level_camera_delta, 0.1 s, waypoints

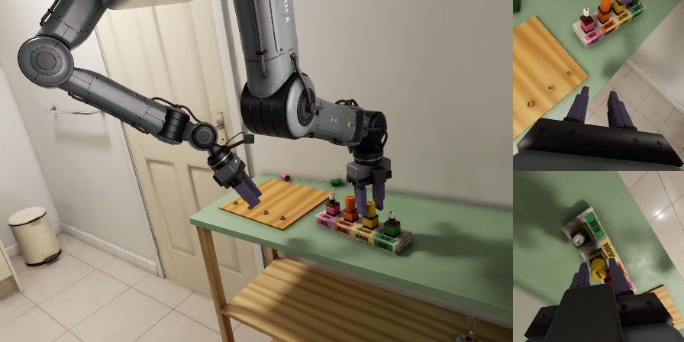R 220 454 833, 0 100 0, -94 0 -35, 38. L -65 412 884, 50 86 -4, -8 0 -100, 36. Base. Camera 538, -5 36 93, 99 14 0

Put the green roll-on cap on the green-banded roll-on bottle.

R501493501500499500500 L500500500507512501509 B500500500
